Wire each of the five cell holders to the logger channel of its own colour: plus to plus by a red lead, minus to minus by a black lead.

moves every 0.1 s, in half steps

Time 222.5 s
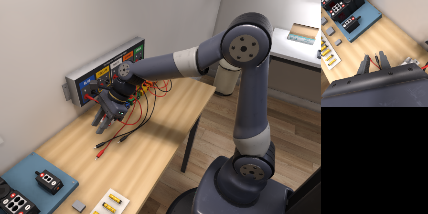C542 R453638367450580466442497581030e549545357

R498576499493482501500
R502554501496488500500
R502538501
R503522499
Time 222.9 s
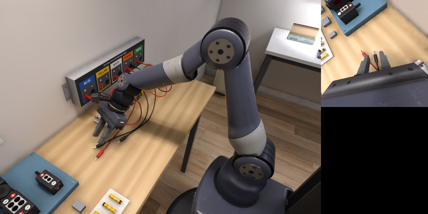C542 R453650367453579461436500577030e541550363

R503512499
R502504501
R502502501498500499500
hold
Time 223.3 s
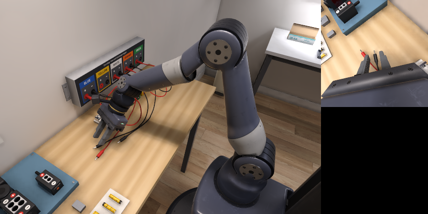C542 R453651367453579460436500577030e539551363

hold
R503500499499500502487
R504510500502504501500
R506518501502506501500
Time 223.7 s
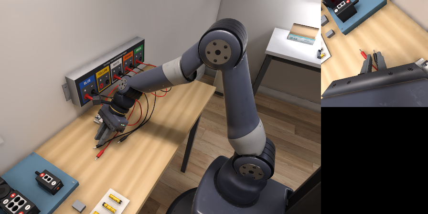C542 R453653367452579462437500578017e539551363

R505520498
R503520499
R500516500
R500510500
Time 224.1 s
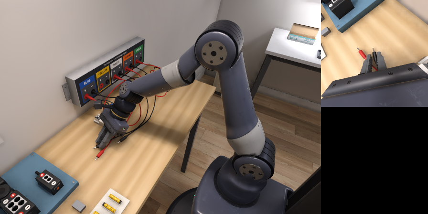C542 R453657367451579462438499578017e538552364

R503506499
hold
R502500501
R502500501500500500483
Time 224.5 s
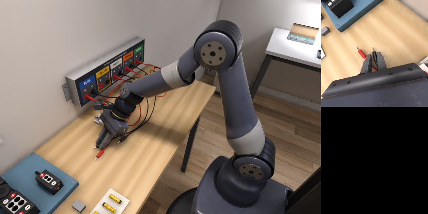C542 R453657367451579462438500578017e537552364

hold
hold
hold
R499496502
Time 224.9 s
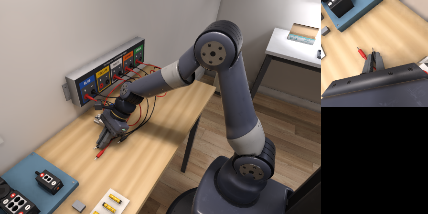C542 R453657367451579462438500578010e537552364

R500484500500502500500
R507470499500504500500
R531460499500508500500
R554460498500512500500
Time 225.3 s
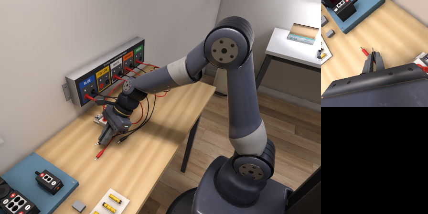C542 R457651367450579464442500581010e542549362

R577468497500516500500
R593478497500518500500
R603484496500518500500
R602488498500518500500
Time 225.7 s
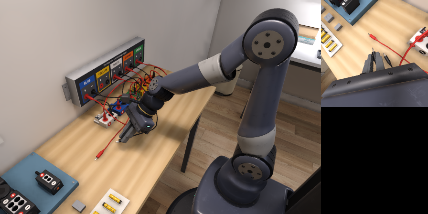C542 R478646366445578471453499588010e560542355

R601486508500520500500
R595484523501520498500
R584476547499520497500
R567472569499518497500
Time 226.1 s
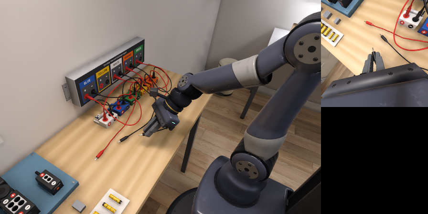C542 R497642374441578480467500594010e578539345

R543470586501518498500
R528466598500520500500
R520464603500520500500
R517466604501520498500
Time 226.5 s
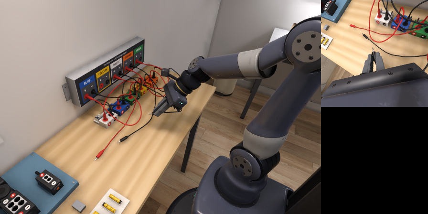C542 R503634394439578488481500598010e579539345

R518466602501522498500
R518466599500520500500
R518466602502520501500
R518466602502520501500
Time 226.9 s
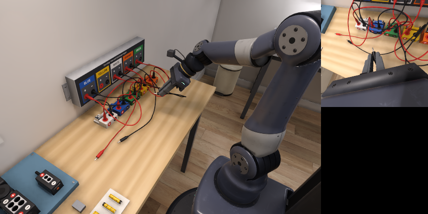C542 R507627416438578498496500600010e577539351

R518466602500522500500
R517466601500522500500
R516466598500520500500
R515468600503520499500
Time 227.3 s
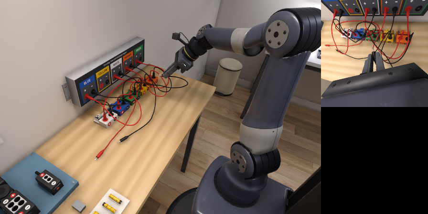C542 R511620439439579507512500599010e574540360

R505472601503520499500
R492478601500520500500
R478486600500520500500
R464494597502520501500
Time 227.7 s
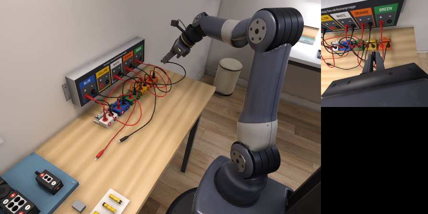C542 R508616461441579516526500596010e570544373

R452502590502520501500
R445512586502520501500
R445532574502520501500
R449548563502520501500
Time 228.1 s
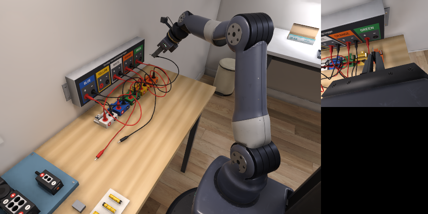C542 R497621479444579525541500591010e563552387

R460556539502516501500
R473554519502512501500
R479536509502508501500
R482518508
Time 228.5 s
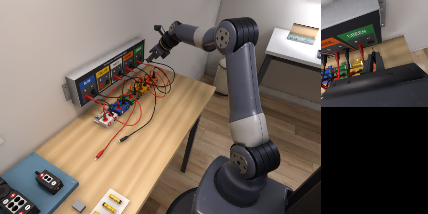C542 R490631484446578530548500588010e557557394

R485504506
R492500502
R496498500
hold
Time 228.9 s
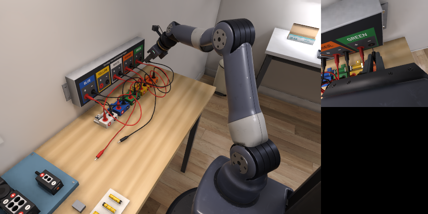C542 R488631485446578530548500588010e556559395

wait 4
R501498498
hold
hold
R497496501500502500500
R492496502
R491498504
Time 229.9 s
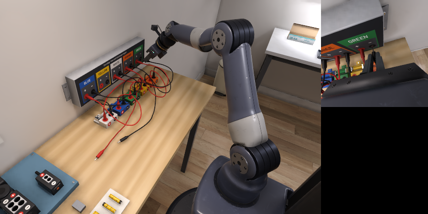C542 R487631485446579531549500587010e555559395

R490498506
R490498506
R488500505
R487498507500500500500
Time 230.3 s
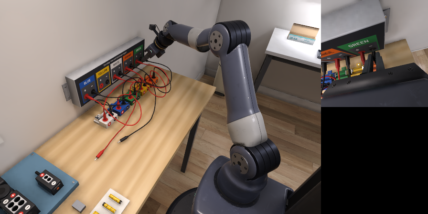C542 R485631486447579530549500587010e554560396

R484498507
R483498509
R480498512
R480498512
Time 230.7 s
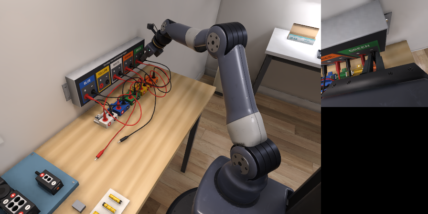C542 R483631487448580529549500587010e552562398

hold
R491498504
R498498499
R500498500
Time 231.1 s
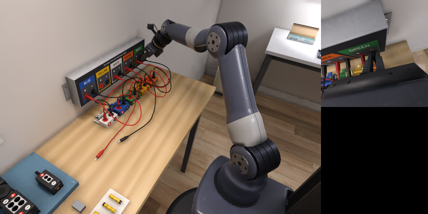C542 R483631487447579530549500587010e553562398

hold
hold
R501498498500500500500
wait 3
R501498498500500500510
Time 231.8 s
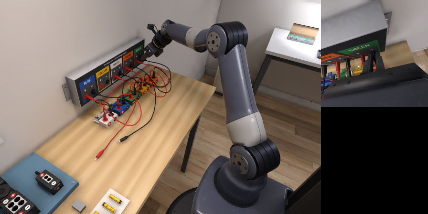C542 R483631487447579530549500587011e553562398

R501498498500500500507
hold
hold
R500492500
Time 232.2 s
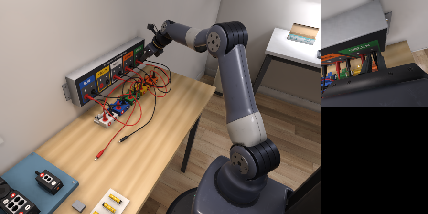C542 R483631487447579530549500587017e553562397

R500478500
R499462493502498501513
R499448474502490501500
R496450450500482500500
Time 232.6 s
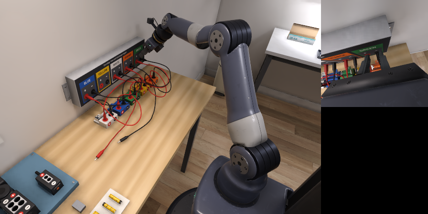C542 R483622484445579528544499590030e554560395

R494464421500476500500
R494482400500470500500
R493494390500468500500
R491502389497468501500
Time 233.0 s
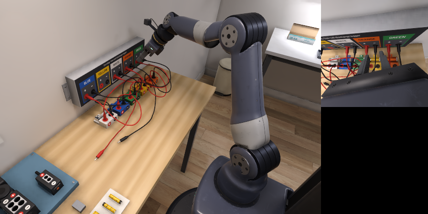C542 R481619462440579515524499597030e557552384

R492504392497470501500
R490504391498468499500
R491504394500468500500
R491504394500470500500
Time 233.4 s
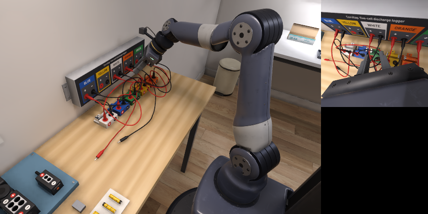C542 R479620439438579501500499600030e560546374

R492504392498470499500
R493504390498468499500
R493504393500468500500
R491504394500470500500
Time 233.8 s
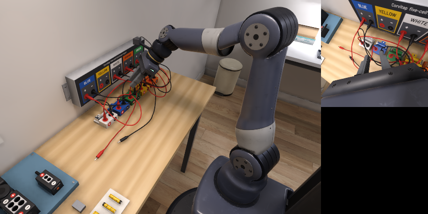C542 R477621415440579487477499597030e563543364

R491504394497470501500
R492504395497470501500
R492504395500470500500
R490514398500468500500
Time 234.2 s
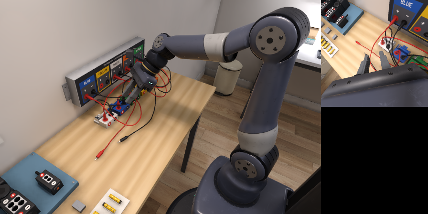C542 R475622391445579473455499589030e565541357

R491534406498468499500
R495558424498470499500
R497580448499470502500
R500588472499472502500
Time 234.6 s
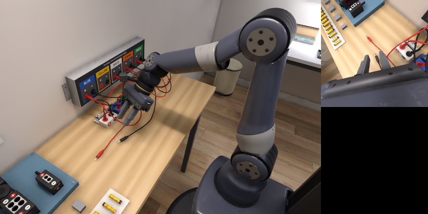C542 R473637377452578461436500577030e560542358

R500578488498478499500
R501562498498484499500
R502542501500490500500
R502524501
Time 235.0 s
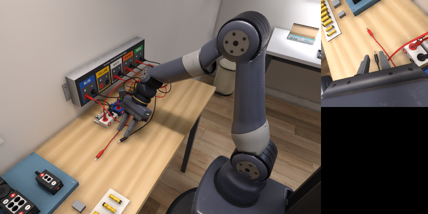C542 R473649376457578455428500570030e551546365

R503514499
R502508501
hold
R500500500
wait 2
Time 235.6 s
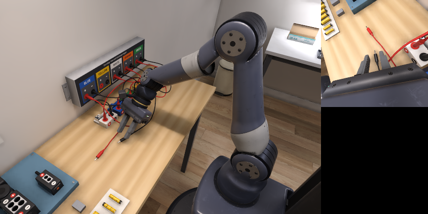C542 R473651376457579456428500570030e549547366

R502510501500504500487
R503520502500506500500
R503522502
R502520501
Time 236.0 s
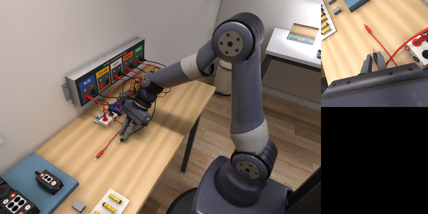C542 R474654376456579457430500572017e548548367

R501516498
R501510498
R502506501
hold
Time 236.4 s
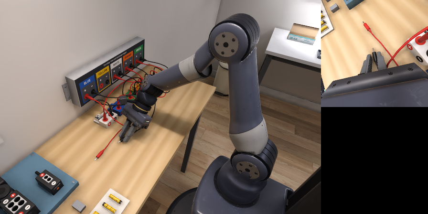C542 R474657376456579457430500572017e546549368

hold
R500500500502500501483
hold
hold
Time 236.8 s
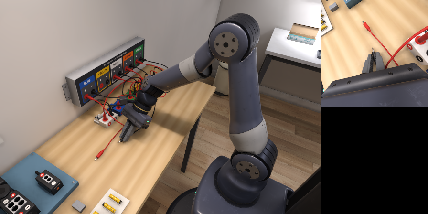C542 R474657376456579457430500572010e546549368

hold
R500496500500502500500
R503484499500504500500
R507470499498506499500
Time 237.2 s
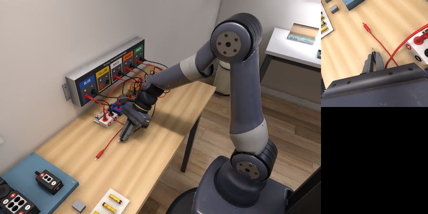C542 R474655376455579458432500573010e547548367

R528458500498514499500
R551456499497522501500
R576464499496528500500
R592474503494530499500
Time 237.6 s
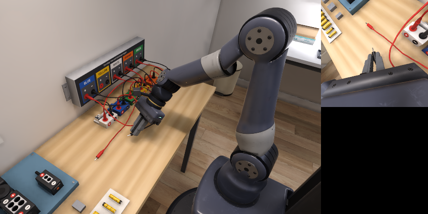C542 R486647376448578464446502584010e560542360

R589466518494532499500
R573454534497534498500
R537440553497534498500
R500430569494534499500
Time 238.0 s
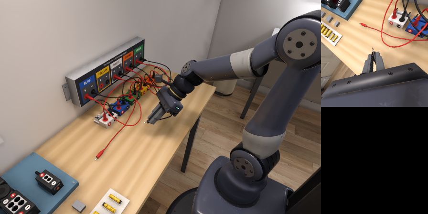C542 R498636385441577476469506595010e576539349

R476428576494536499500
R466430577496536500500
R458434575496536500500
R451442576496536500500
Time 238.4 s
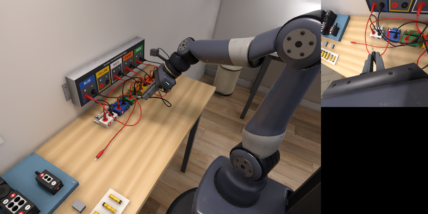C542 R490621402437577489496510599010e576539349

R440456574496536500500
R431472574496536500500
R422490569496534500500
R418508564496534503500
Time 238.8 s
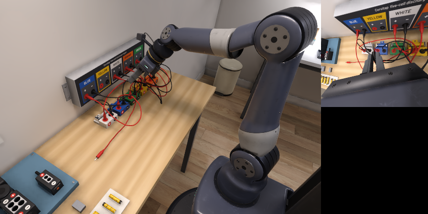C542 R474616417437577503521514597010e568540357

R423530555496536503500
R432548547496536500500
R453558531497528501500
R469556519497522501500
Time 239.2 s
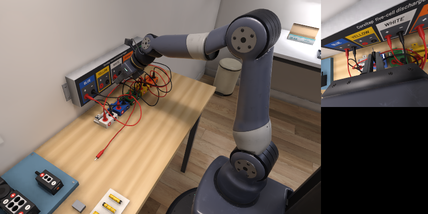C542 R461627426439578515543517588010e556545366

R480538512497514501500
R483518509500506500500
R489508508
R493500505
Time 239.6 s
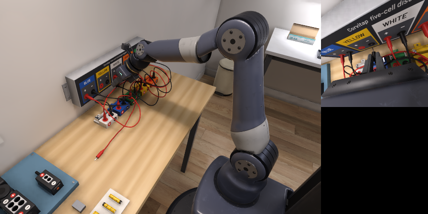C542 R458631428440578518548517586010e551547369

hold
R500498500
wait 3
R496500503
R491500504
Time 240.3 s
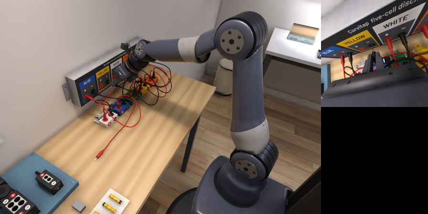C542 R457631429440578518547517586010e550548369

R490500506
R493498505
R493500505
R490500506
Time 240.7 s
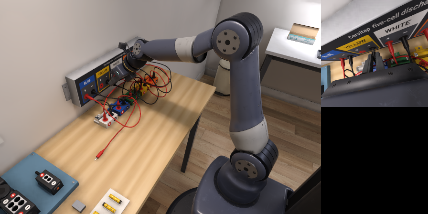C542 R455631430440578518547517586010e549549370

R487500507
R483500509
R482500511
R479500513
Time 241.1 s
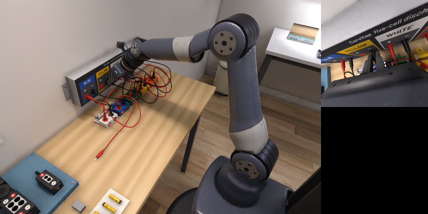C542 R453631431440578517547517586010e547550372

R481500510
R483500509503502504500
R490500506
R497500501
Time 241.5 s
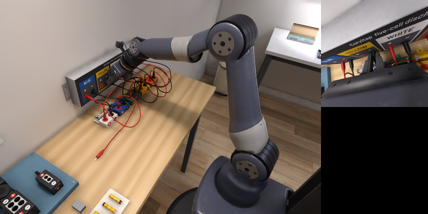C542 R452631431441579517548517586010e546550372

R499500502
hold
hold
R500500500500500500500
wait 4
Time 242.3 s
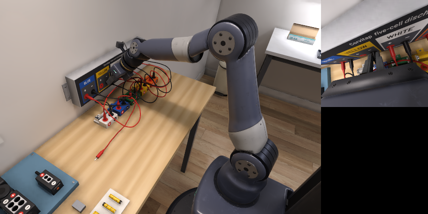C542 R452631431440578518548517586010e547550372

hold
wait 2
R503498499500500500510
R503498499500500500507
hold
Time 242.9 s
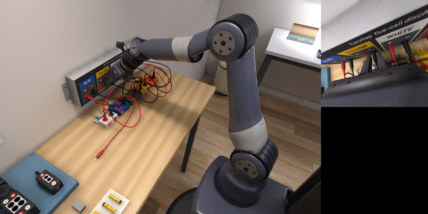C542 R452631431440578518548517586017e547550372

hold
R500496500
R500484504
R503468504502498501500
R510454494502490501500
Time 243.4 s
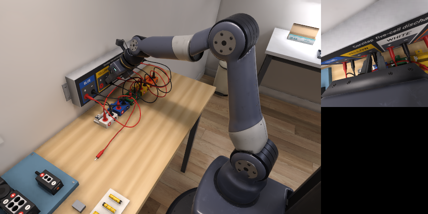C542 R452628432440578518547517586017e548549371

R518448480502482501513
R530458459503474502500
R536474440503466502500
R536488431503464502500
